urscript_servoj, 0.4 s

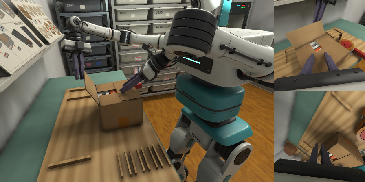R joints 93 51 -72 70 -69 93 -90, 561 -275 218, 10 49 -86, -90 -32 -29, 12. L joints 112 -3 -101 122 -130 75 106, 380 -156 172, 65 -42 -63, -54 -84 0, 44. Torso joints 353. Base. Camera 572 482 488, -33 -83 -45, -92 38 -3
servoj([1.6218, 0.8931, -1.2642, 1.2164, -1.2102, 1.6210, -1.5729]) # right
rq_move(231) # right
servoj([1.9608, -0.0597, -1.7632, 2.1273, -2.2689, 1.3086, 1.8525]) # left
rq_move(168) # left
set_torso([0.353])
set_base([0.000, 0.000, 0.0000])

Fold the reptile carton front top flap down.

servoj([1.6574, 1.0569, -1.2763, 1.4979, -1.1131, 1.6423, -1.1870]) # right
servoj([1.9527, -0.0641, -1.7724, 2.1242, -2.2628, 1.3015, 1.8500]) # left
set_torso([0.354])
set_base([0.000, 0.000, -0.0004])
